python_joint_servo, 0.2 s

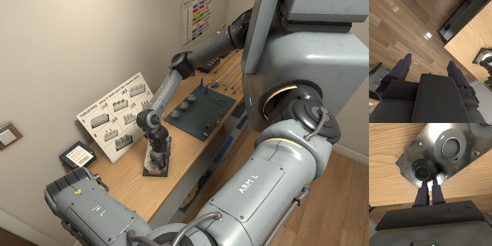R joints 55 10 -92 75 -71 -31 -1, 393 -10 64, 0 0 -100, -47 -88 0, 13. L joints 106 54 -127 98 -65 6 132, 480 374 269, 0 0 -100, 0 -100 0, 94. Torso joints 768. Base. Camera 249 529 951, 5 -67 -74, -100 -7 0
right.servo_j([0.952, 0.172, -1.609, 1.309, -1.246, -0.541, -0.020])
right.gripper.move(0.013)
left.servo_j([1.844, 0.948, -2.214, 1.705, -1.135, 0.102, 2.300])
left.gripper.move(0.094)
torso.move(0.768)
base.move(0.000, 0.000, 0.000)

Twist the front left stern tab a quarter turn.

right.servo_j([0.949, 0.170, -1.611, 1.303, -1.240, -0.541, -0.025])
